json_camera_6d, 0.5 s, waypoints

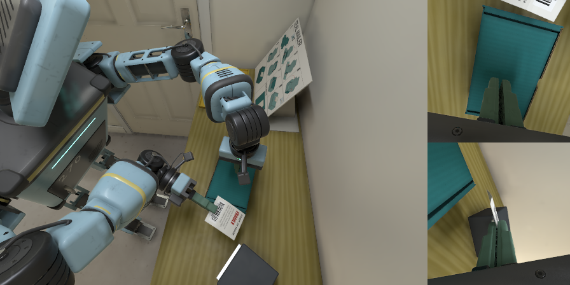R -5 180 520, 84 55 -1, 25 -39 -89, 0. L 77 80 562, 5 55 83, -95 -23 21, 3. Base. Camera 668, -5 -55 -83
{"right": {"position": [-0.005, 0.180, 0.520], "rotation": [0.488, -0.739, 0.464, 0.247, -0.393, -0.886], "gripper": 0.000}, "left": {"position": [0.077, 0.080, 0.562], "rotation": [-0.306, 0.801, -0.515, -0.951, -0.230, 0.209], "gripper": 0.003}, "base": [0.000, 0.000, 0.000]}

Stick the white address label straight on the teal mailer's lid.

{"right": {"position": [0.021, 0.092, 0.580], "rotation": [0.312, -0.802, 0.509, 0.273, -0.437, -0.857], "gripper": 0.000}, "left": {"position": [0.077, 0.080, 0.563], "rotation": [-0.307, 0.801, -0.515, -0.951, -0.230, 0.209], "gripper": 0.007}, "base": [0.000, 0.000, 0.000]}
